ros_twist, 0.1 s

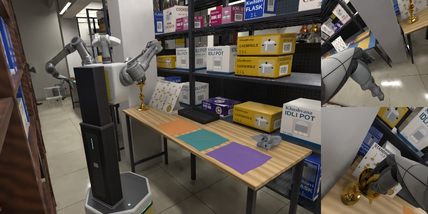R 571 129 278, 1 0 -100, 91 -42 1, 17, tips 16 33 134, 26 65 136, 6 67 134, -11 47 60. L 100 652 270, 0 0 -100, -100 0 0, 104, tips 9 10 133, 25 -112 135, 7 -113 135, -11 -113 131. Base. Camera -986 -1153 597, 79 54 -28, 55 -83 -6

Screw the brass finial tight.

right_twist: {linear: {x: 0.000, y: 0.000, z: 0.000}, angular: {x: 0.00, y: 0.00, z: 0.00}}
right_gripper: {position: 0.019}
right_thumb: {thumb_x: 0.000, thumb_y: -0.031, thumb_z: 0.001}
right_index: {index_x: 0.011, index_y: 0.026, index_z: 0.002}
right_middle: {middle_x: 0.000, middle_y: 0.021, middle_z: 0.001}
right_ring: {ring_x: 0.000, ring_y: 0.000, ring_z: 0.000}
left_twist: {linear: {x: 0.000, y: 0.000, z: 0.000}, angular: {x: 0.00, y: 0.00, z: 0.00}}
left_gripper: {position: 0.104}
left_thumb: {thumb_x: 0.000, thumb_y: 0.000, thumb_z: 0.000}
left_index: {index_x: 0.000, index_y: 0.000, index_z: 0.000}
left_middle: {middle_x: 0.000, middle_y: 0.000, middle_z: 0.000}
left_ring: {ring_x: 0.000, ring_y: 0.000, ring_z: 0.000}
cmd_vel: {linear: {x: 0.000, y: 0.000}, angular: {z: 0.00}}
